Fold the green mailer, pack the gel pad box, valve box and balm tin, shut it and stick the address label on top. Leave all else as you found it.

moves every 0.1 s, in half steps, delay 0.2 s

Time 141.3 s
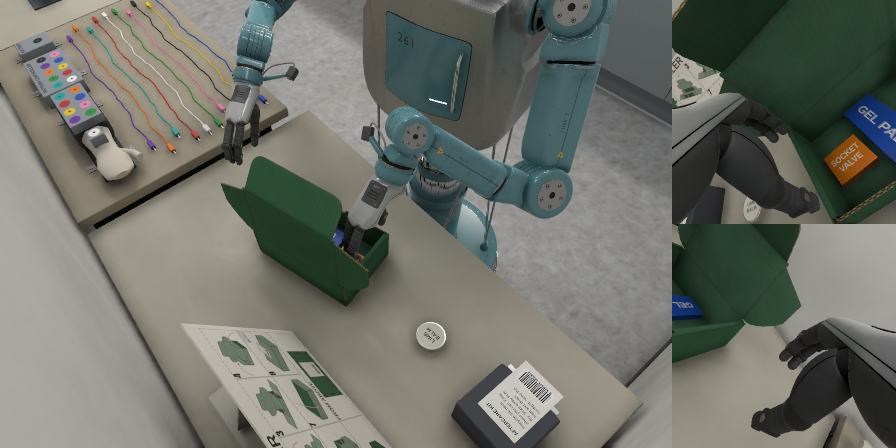C554 R434689437490595471469469410067t515506624i521588626m504587626e445664545 L501690376499600500561500579078t515500624i521407625m504407625e576679392

L584498425500504500500e596474477
L561500410e577466473
L543502401500502498500e548468475
L509504423500502498500
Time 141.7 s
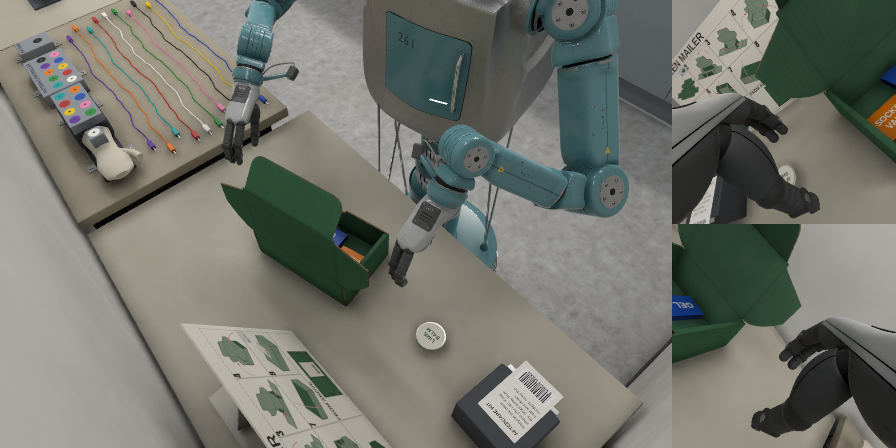C554 R434689437490595471469469410067t515506624i521588626m504587626e445664545 L520689362500600500563500578078t515500624i521407625m504407625e598676388

L485510449498504500500
L498532455
L526550449
L529538464
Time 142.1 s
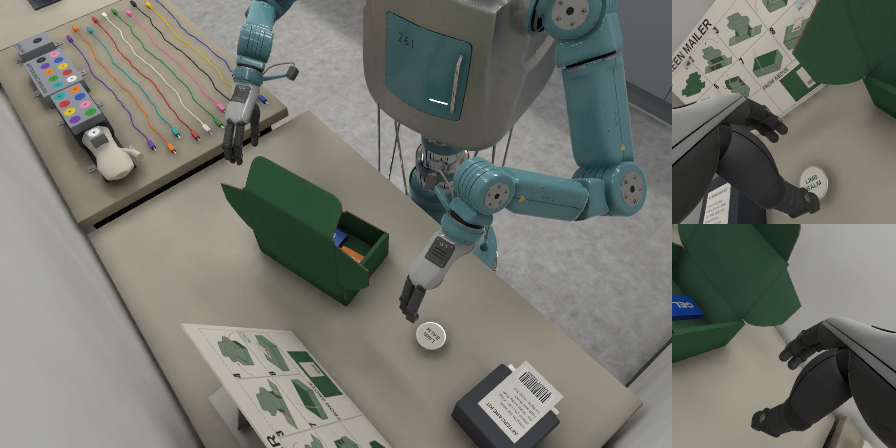C554 R434689437490595471469469410067t515506624i521588626m504587626e445664545 L521691347500600500565500576078t515500624i521407625m504407625e602671383

hold
hold
L498500502500500500500
L500506500
